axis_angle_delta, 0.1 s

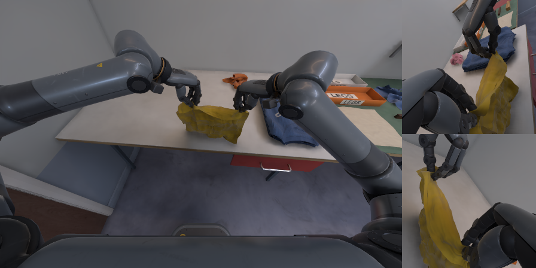R 495 -142 1035, 11 6 -99, 84 53 13, 0, tips 17 46 120, 24 58 125, 6 58 124, -13 52 121. L 508 36 1051, 6 -10 -99, -53 84 -11, 0, tips 18 -44 121, 25 -59 125, 6 -57 125, -13 -51 121. Base. Head 0 52. Camera 126 0 1360, 62 0 -78, 0 -100 0

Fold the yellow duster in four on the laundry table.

right position: -0.9 0.1 3.0; rotation: 0.00 -1.00 0.00 0.5; thumb: 0.5 2.7 -1.6; index: -0.2 -2.2 -1.0; middle: 0.0 -1.1 -0.5; ring: 0.0 0.0 0.0
left position: -1.0 0.1 2.9; rotation: -0.71 -0.70 0.00 0.7; thumb: 0.4 -2.8 -1.5; index: -0.2 2.4 -1.1; middle: 0.0 1.2 -0.5; ring: 0.0 -0.1 0.0
head: 0.2 0.0
